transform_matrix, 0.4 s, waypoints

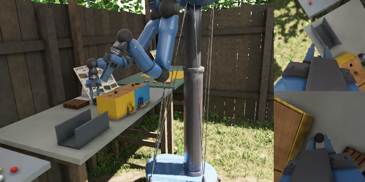R 559 70 111, -1 18 -98, 100 5 0, 31. L 451 433 305, 51 16 -85, 31 -95 0, 32. Base. Camera 342 1495 505, -4 -97 -25, -100 6 -6
right matrix: -0.046 0.999 -0.011 0.559 0.982 0.047 0.185 0.070 0.185 -0.003 -0.983 0.111; gripper: 0.031
left matrix: 0.806 0.307 0.507 0.451 0.260 -0.952 0.162 0.433 0.532 0.002 -0.847 0.305; gripper: 0.032
base: 0.000 0.000 0.000

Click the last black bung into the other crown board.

right matrix: 0.252 0.967 0.037 0.560 0.956 -0.255 0.144 0.090 0.148 -0.001 -0.989 0.171; gripper: 0.000
left matrix: 0.806 0.307 0.506 0.451 0.260 -0.952 0.162 0.433 0.532 0.001 -0.847 0.305
base: 0.000 -0.001 0.000
